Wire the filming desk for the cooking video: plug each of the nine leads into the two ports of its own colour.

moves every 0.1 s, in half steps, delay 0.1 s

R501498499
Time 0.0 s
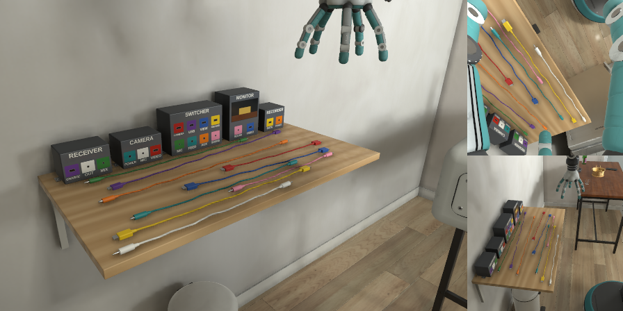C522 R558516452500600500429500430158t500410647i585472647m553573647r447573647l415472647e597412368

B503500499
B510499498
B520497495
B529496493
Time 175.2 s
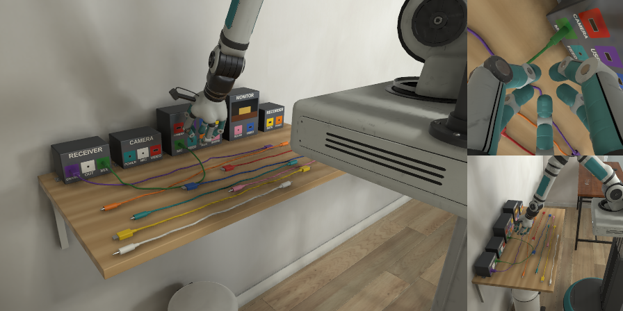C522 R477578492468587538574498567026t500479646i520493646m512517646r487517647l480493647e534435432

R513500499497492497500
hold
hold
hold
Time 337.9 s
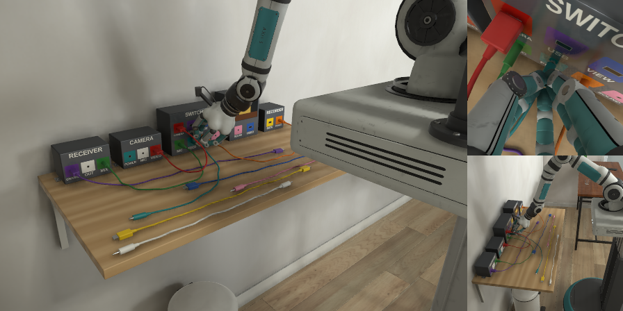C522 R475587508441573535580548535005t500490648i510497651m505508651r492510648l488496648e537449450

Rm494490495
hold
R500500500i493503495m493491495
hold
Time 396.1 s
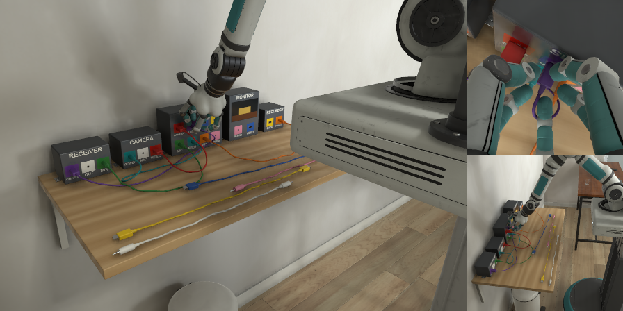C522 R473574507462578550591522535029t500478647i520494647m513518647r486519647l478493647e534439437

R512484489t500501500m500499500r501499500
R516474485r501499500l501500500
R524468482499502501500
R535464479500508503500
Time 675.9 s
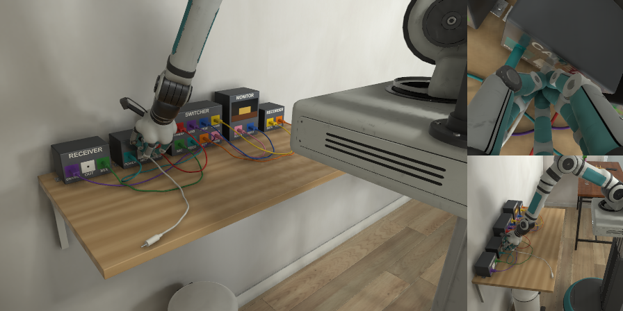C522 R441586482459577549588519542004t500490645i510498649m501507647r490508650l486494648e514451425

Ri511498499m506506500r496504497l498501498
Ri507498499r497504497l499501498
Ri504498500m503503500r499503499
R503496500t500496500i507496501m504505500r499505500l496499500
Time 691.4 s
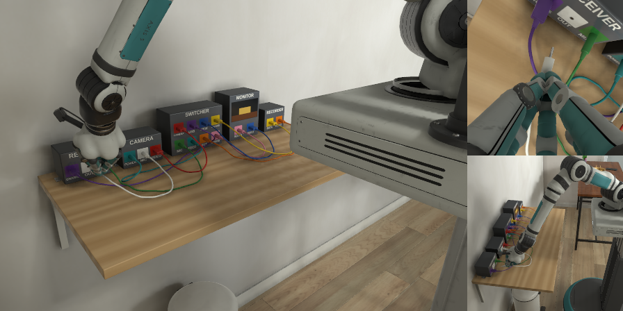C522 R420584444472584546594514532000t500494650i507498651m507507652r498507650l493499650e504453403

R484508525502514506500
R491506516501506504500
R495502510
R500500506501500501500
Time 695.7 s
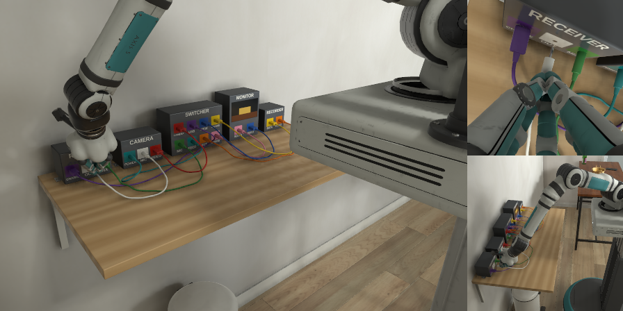C522 R415586451475582551597518519000t500494650i507498651m507507652r498507650l493499650e500461405

R500496503501500501500
hold
hold
hold
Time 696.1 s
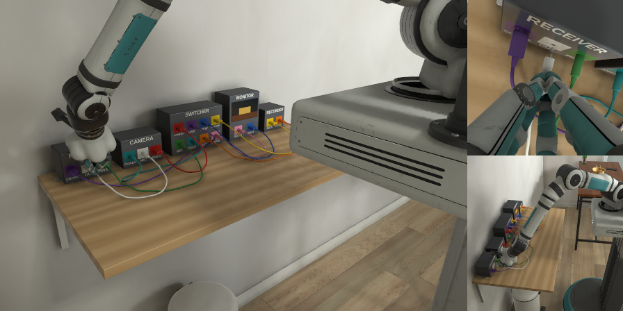C522 R414586452475582552597518519000t500494650i507498651m507507652r498507650l493499650e500461405

hold
hold
hold
hold
R503498500
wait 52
R501498501
R500498503
R500498506
R497498508
R494498511
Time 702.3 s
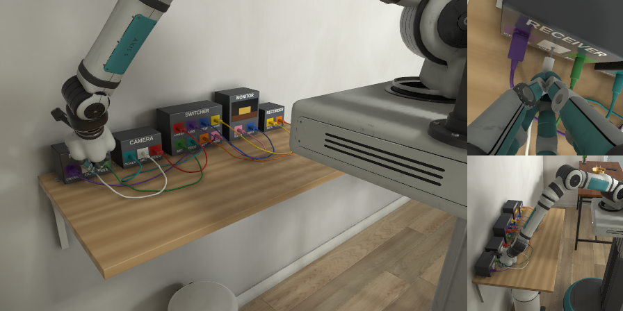C522 R414586453475582552597518519000t500494650i507498651m507507652r498507650l493499650e500462405

hold
hold
R501496501
hold
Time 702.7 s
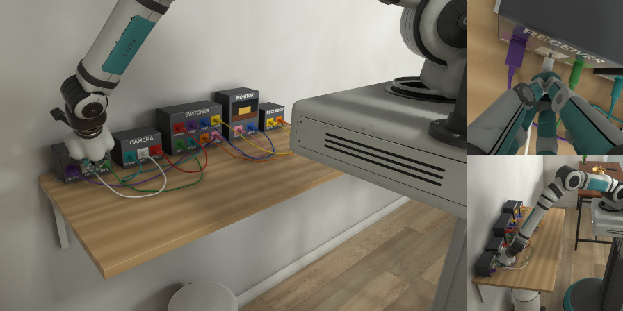C522 R413587454475582552597517519000t500494649i507498651m507507652r498507650l493500650e499463406

hold
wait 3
Rt500545458
hold
hold
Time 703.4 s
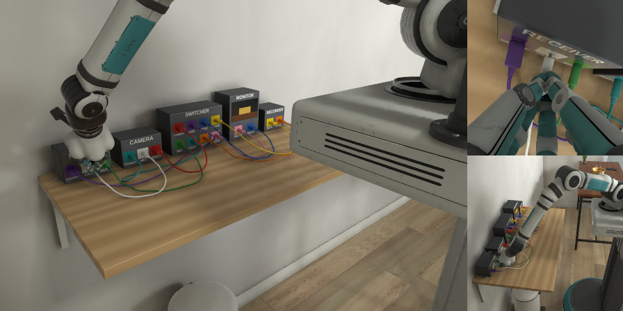C522 R413586454475582552597517519000t500495649i508498651m507507652r499508650l493500650e499463406

hold
hold
hold
hold
hold
Rl557515433
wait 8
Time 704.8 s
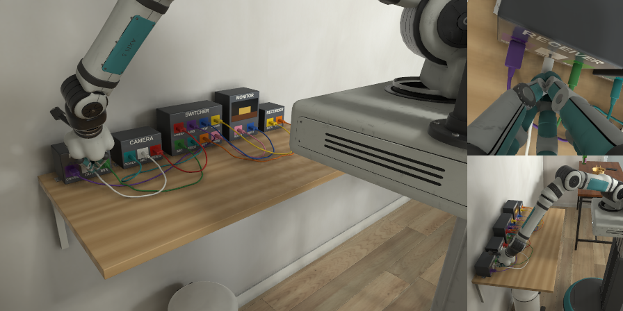C522 R412586454475582552597517519000t500495649i508498651m508507652r499508650l493500650e499463406

hold
hold
hold
hold
Rl557514433
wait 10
R500496503
R497496505
R495496510
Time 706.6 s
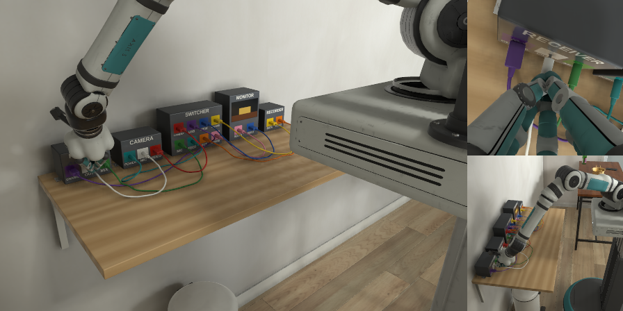C522 R412586454475582552597517519000t500495649i508498651m508507652r499508650l493500650e499463406

R492494512
R492492512
R492492512t500544459
R494494511
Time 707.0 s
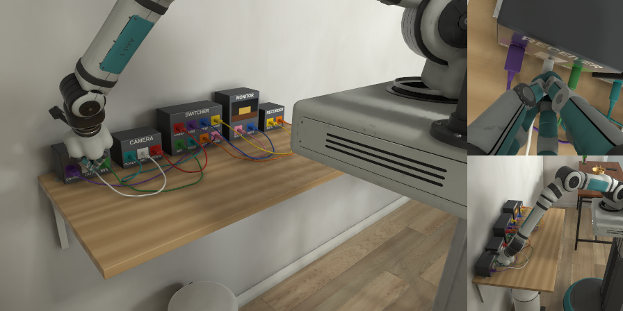C522 R411586455475582552597517519000t500496649i508498651m508507652r500508650l493501650e499464407

hold
hold
hold
hold
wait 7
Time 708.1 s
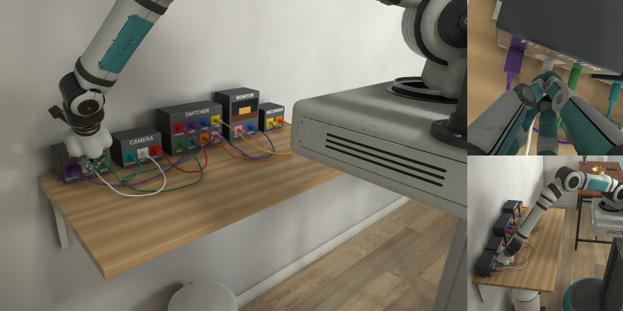C522 R411586455476582551597517519000t500496649i508498651m508507652r500508650l493501650e499464407

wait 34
R494496511
R492496512
R491496514
hold
R498500510r531450433
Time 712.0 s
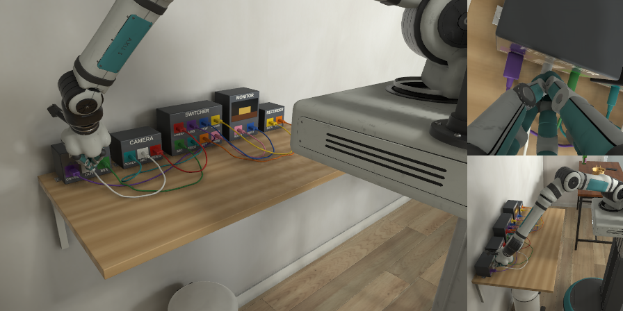C522 R410585456475582552597517519000t500496649i508498651m508507652r500507650l493501650e499465407

Ri442518432r531451434l557513434
Rt500540465i446518442m463453441r528453444l554511444
Rt500535472i451516454m467457453r524457456l548510456
Rt500529478i458515466m470463464r520463467l541509467
Rt500523484i467512475m474470474r514469476l532507476
Rt500517489i476510484m479478483r508477485l522504485
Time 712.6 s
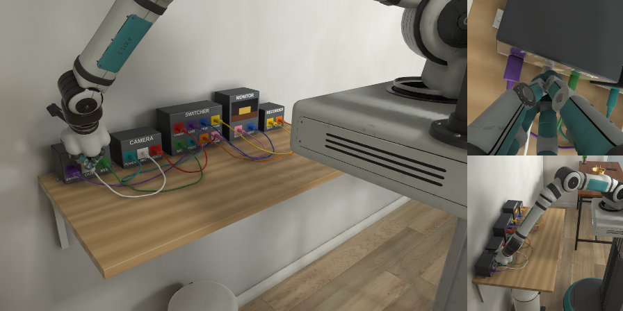C522 R410585457475582552597518519000t500495649i509497651m509507652r500507650l492501650e499465407

Rt500510494i487506492m485486491r501486493l512501493
Rt500506496i492505495m488491493r498490496l507500495
Ri492505495l507501495
Rt500501496i497503497m490494495r496495498l503500497
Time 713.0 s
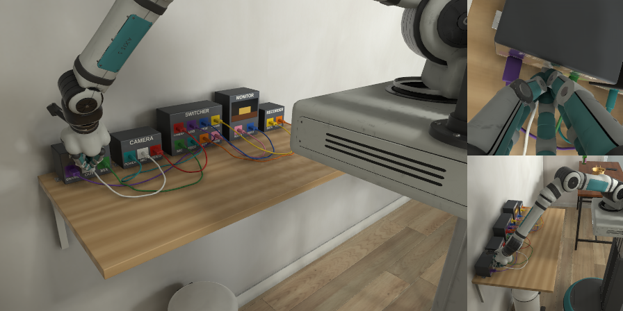C522 R409585457475582552597518519001t500493649i510497651m508508652r497506650l489499651e499465407

Ri497503497r497495498
Rt500503495i495504496m490491494r498494497l506502496
Rt500506496i493505496m489489493r500493497l509504495
R504498496
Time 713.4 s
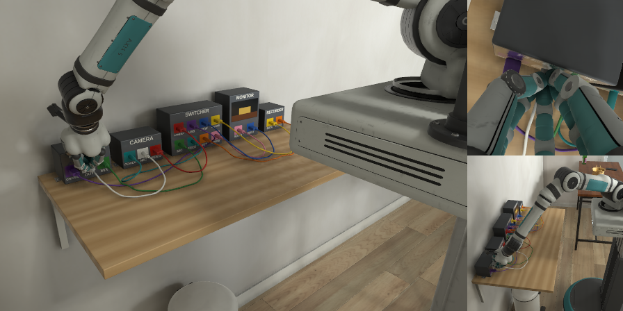C522 R409585458475582552597518519001t500491647i511497650m506509652r496504649l487496650e499465408

R503496495m491489494l508505496
R503496495t500502498i497503498m493492496r499496499l504504497
Rt500495499i505501499m498498497r495503500l497501498
Rt500490499i511499497m504506497r492508498l491499496
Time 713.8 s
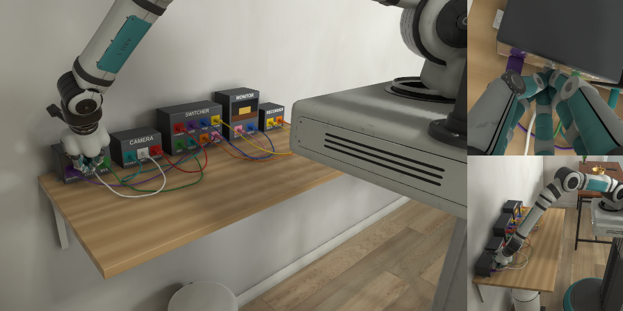C522 R409585457475582552597518519001t500491646i511498650m505509652r494505649l486496651e499465407

Rt500490499i511499497m504505495r492509497l491499496
Rt500494500
Rt500499500i505497500m502502498r497504500l498499499
R503494500t500497501i507495502m503504500r498504501l498499500
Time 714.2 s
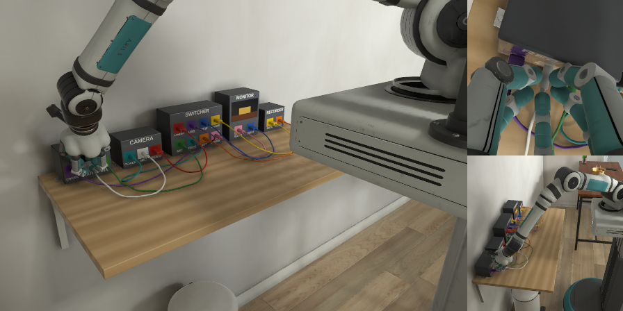C522 R410585456475582552597517519018t500482645i516498645m508512647r487512646l478495646e499465407

R504492499t500495501i509493502m504505500r498505500l497498500
R506490498i509493502l498498500
R507486493t500499500i507493502m502502500r500502500l500499500
R511478488i504495502l502500500
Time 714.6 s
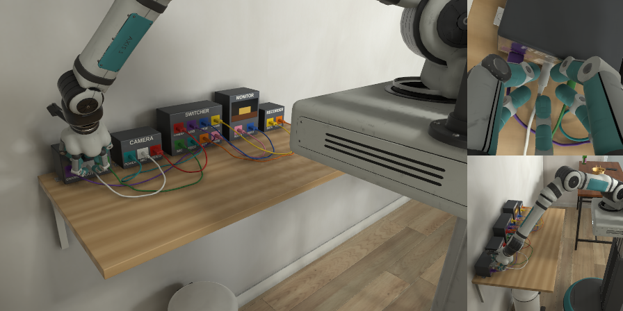C522 R410584456475581552597518519028t500477646i522493646m512517647r485517646l476493646e499464407

R515472481t500501500i500499501r501500500
R516470475501496501500i498503500r501500500l502500500
R513472472504492502500i497504499r501500500
R502486475505486503500
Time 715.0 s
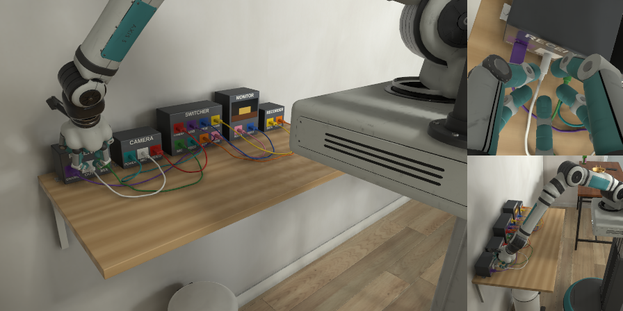C522 R413579452473581552596518521027t500478646i523492647m512517647r486517646l478493646e501458405

R489502478505478503500i498501500r501500500l501500500
R480518486505476503500
R475528496504478504500t500501500l502500500
R476526503504484504500i499500500
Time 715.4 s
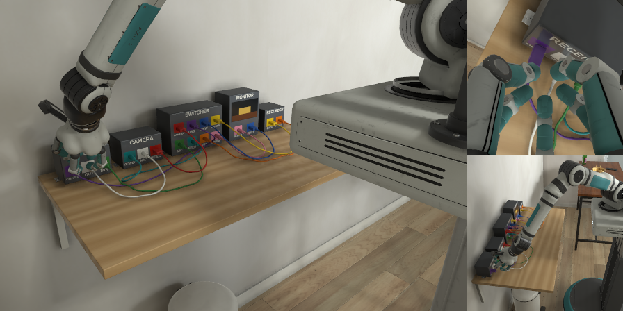C522 R409581448463578551591519536027t500478646i521494647m512517647r487517646l479493646e502457403

R483520507503490503500l501500500
R490512506
R497506505
R500500503501500501500
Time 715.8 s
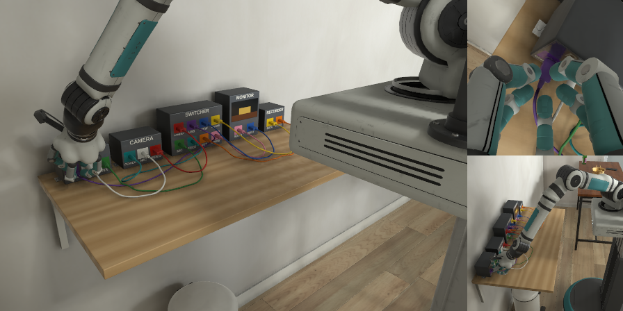C522 R405585449459577549588520542026t500479646i520494647m512517647r487517646l480493646e499462404

hold
hold
hold
R504502502
R503504503
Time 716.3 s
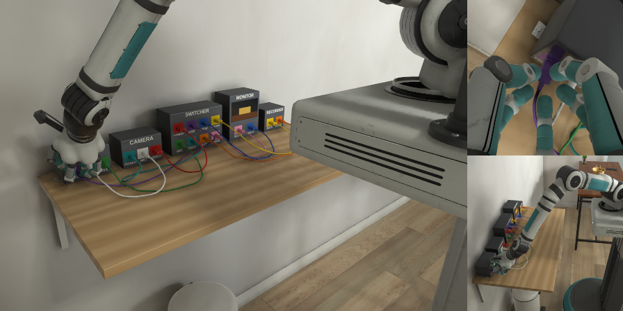C522 R405585449459576550588520543026t500479646i520494647m512517647r487517646l480493646e499463404

R500504503499500499500
R500500503
hold
R503498500
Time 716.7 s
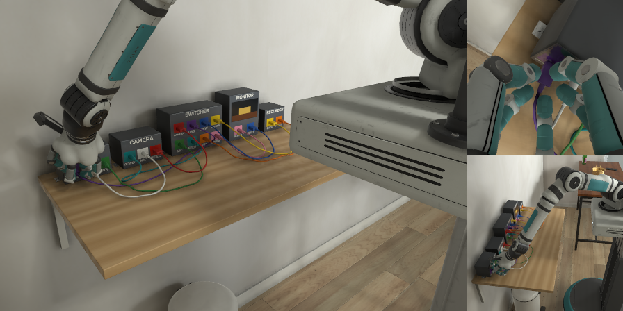C522 R404587450459577549588519543026t500479646i520494647m512517647r487517646l480493646e499464405

Rt500501500i498501500m499498500r501499500l501500500
Rt500504500i495502500m497496500r503496500l504501500
Rt500504500i494502500m497496500
Rt500504500i494502499m497496500r503496500l504502500
Rt500504500i494502499m497496500r503496500l505502500
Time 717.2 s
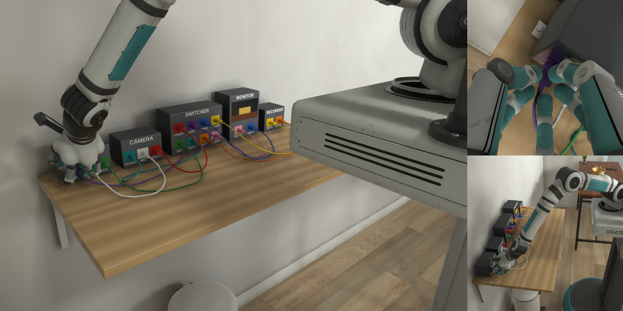C522 R404587450459577549588519542020t500482646i517495647m510514647r489515647l482494647e499464405

Rt500504500i494501500m497495500r503496500
Rt500504500i495501500m497495500r504495500l505501500
Rt500504500i495501500m497495499r504495499l505502500
Rt500505500i493502501m496494500r504495499l505502500
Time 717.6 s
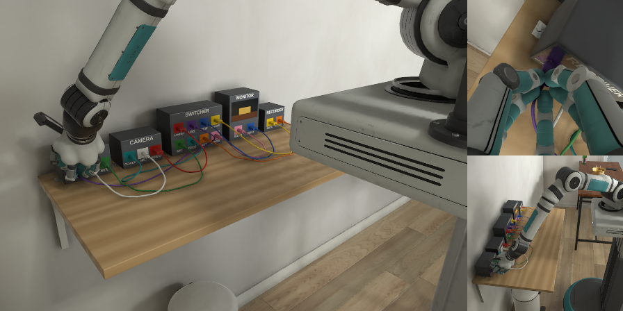C522 R404587450459577549588519542010t500487647i511496647m507510647r492511647l487496647e499464405

Rt500505500i493503501m495493501r501498499l501500499
Rt500506500
Rt500508499i493502499
Rt500505497i490503495m494491494r505494497l507503497
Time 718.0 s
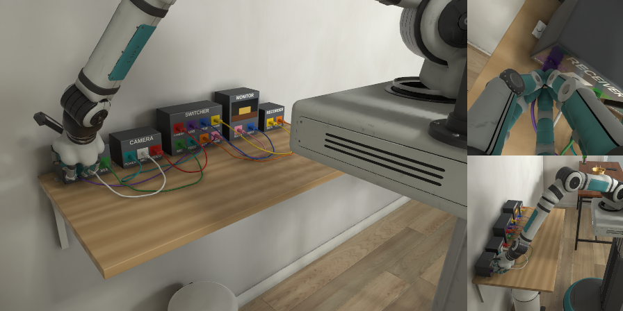C522 R404587450459577549588519542007t500489649i509497651m506509651r493510648l488496647e499464405

Rt500505496i490503494m494491493r505493496l509503497
Ri490503494
R503498500t500505496
Ri492504495m494491495
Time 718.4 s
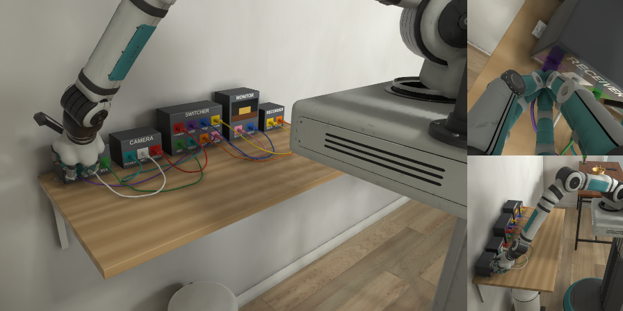C522 R404587450459577549588519542005t500489648i508497650m505508650r493510648l489495648e499464405

Rt500505497
hold
Rm493491494
Rt500504497i492504495r504493496
R501500501m493491495r503493496
Ri493504496l507504496
R500498506i493504496m492491495
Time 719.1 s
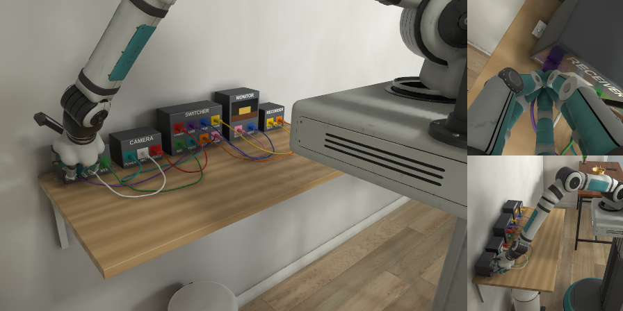C522 R404587450459577549588519543006t500489647i508497650m504508650r493509648l489495648e499464405

R498496507r503494496
R497496508i494504496l507504496
R497496508
R495498510
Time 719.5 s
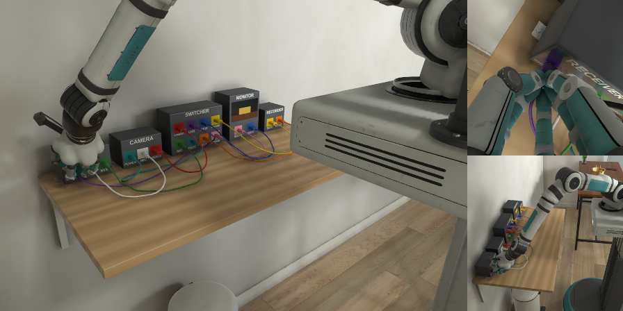C522 R404587450460577549588519543006t500489647i508497649m502508650r491510648l488495648e498465405

R495498512m494492495
Rt500503498i494503496m494492495l509503495
Rm494492495r505492495
Ri495503496
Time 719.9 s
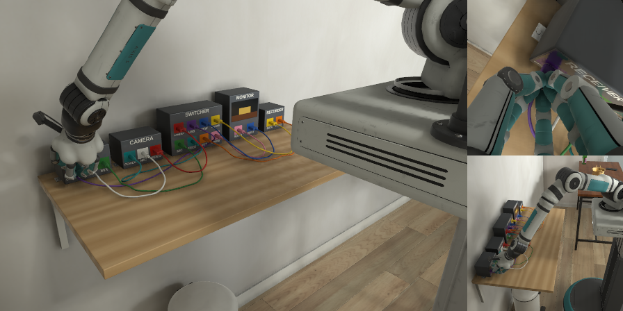C522 R403587450460577549588519543006t500490646i509498649m501507650r490511648l486496649e498465405

Rm494492495
R497500508
R500498506
R503498500r505493495
Rt500499499i499501498m498497496r503495496l507502496
R503498500501500501500t500495500i506499499m503503498r499500498l502501498
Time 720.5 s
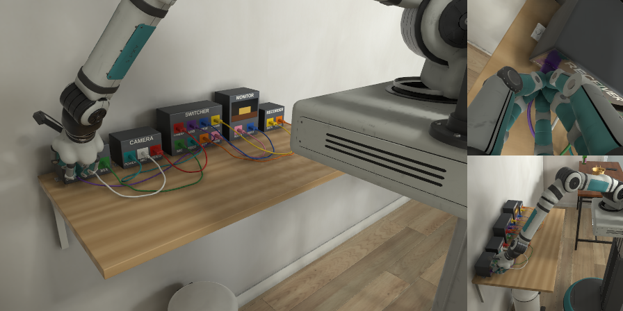C522 R403586450460577549588519543005t500490646i509498648m500506649r490510648l486495649e499465405

Rt500492500i511497499m506507498r496503499l498500498
Rm506507499r495503500
Ri506498500m505506500r497502500
Rt500498501m504504500r499502500l497500499
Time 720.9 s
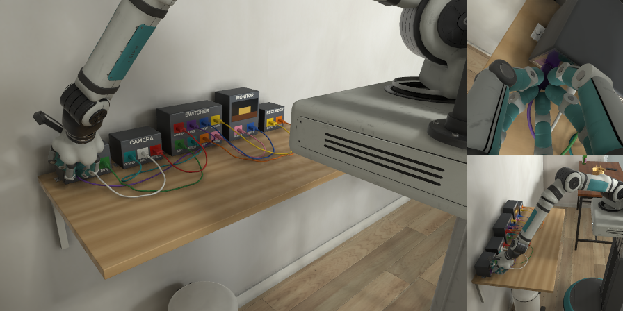C522 R403587451459577549588520543015t500483646i517496647m504510646r487512646l485495647e499465405

R504496499t500496501i505497500m505505500r498504500l495499500
R507494496t500495500i505496500m505505500r499505500l495498500
R509488492i505496500
R512482489t500499500m503502500r500502500
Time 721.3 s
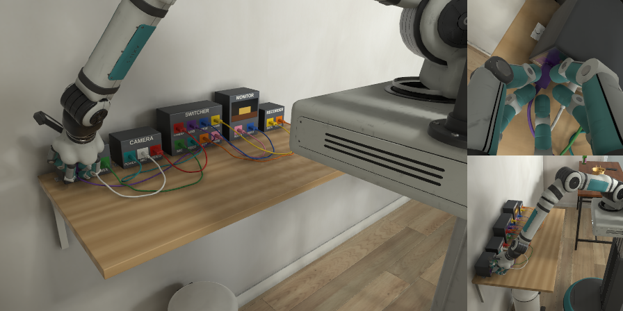C522 R404586450459577549588520543025t500479646i520494646m509516646r485516646l481494646e499464405

R516474485t500497500i503499500m504504500r499504500l496499500
R521468481t500494500i505499500m505506500r497506500l493498500
R530458476t500490500i508498500m507508500r495508500l490497500
R543452473t500490500i509497500m507508500r495508500l490497500
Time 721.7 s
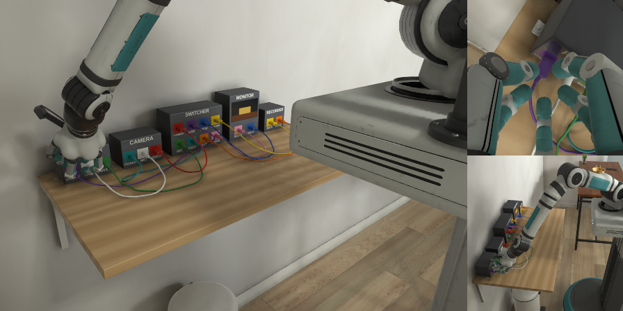C522 R406581447459577549588520543034t500475646i525492646m513520646r484520646l477492646e501458403

R557450474499500499500r496506500
R568452477497500497500i503499500r498504500
R576456478496500498500
R582458478496500498500r500501500
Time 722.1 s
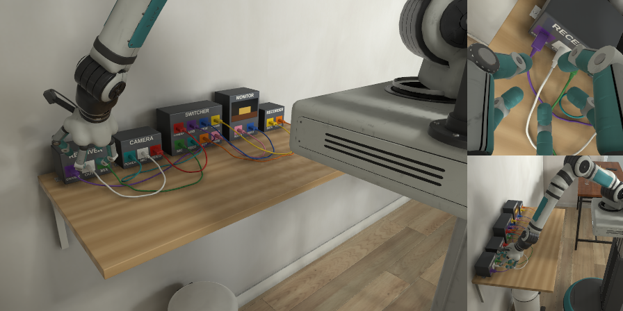C522 R417571442459578548588519543053t500465646i533489646m520527646r479528646l468490646e509445400

R585460478496502496500
R588460478496502496500
R586462480496500496500
R582464484
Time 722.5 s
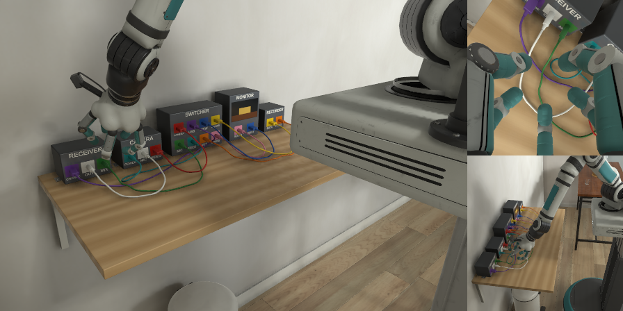C522 R435563437461580546589519542054t500465646i533489646m520528646r479528646l467489646e521431398

R572468487497500497500
R560472487
R547478490497502497500
R536482492
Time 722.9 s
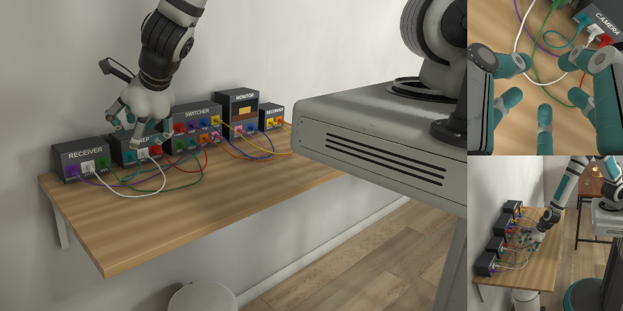C522 R451556434462581545589518542054t500465646i533489646m520528646r479528646l467489646e533422396

R523486496499500499500
R514490498
hold
hold
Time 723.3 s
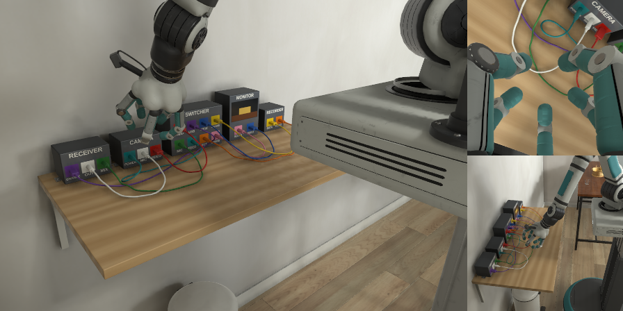C522 R456553433463582544589518542054t500465646i533489646m520528646r479528646l467489646e538419395

hold
hold
hold
hold
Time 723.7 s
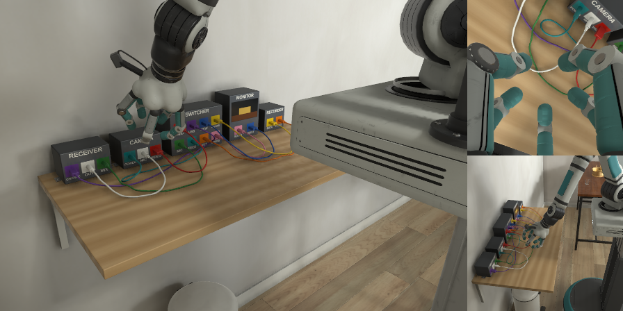C522 R456553433463582544589518542054t500465646i533489646m520528646r479528646l467489646e538419395

hold
hold
hold
hold
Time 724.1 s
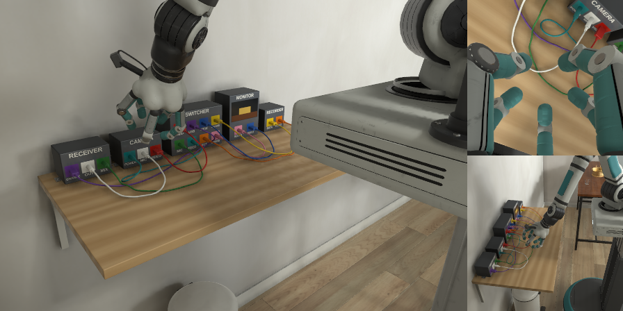C522 R456553433463582544589518542054t500465646i533489646m520528646r479528646l467489646e538419395

done
